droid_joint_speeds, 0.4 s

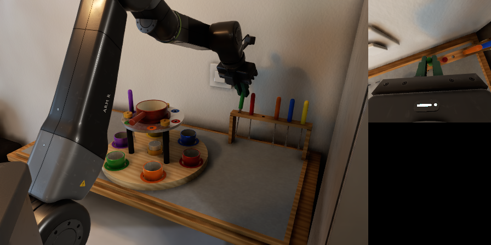R joints 44 40 65 -8 43 16, 499 -543 198, 31 -43 -85, -82 -57 -2, 12. Torso joints 462. Base. Camera -337 -146 511, 88 -21 -42, -23 -97 -1

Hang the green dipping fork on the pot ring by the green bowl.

[-0.03, -0.07, 0.36, -0.28, -0.51, 0.27, 0.93, 0.000, 0.000, 0.000, 0.000]
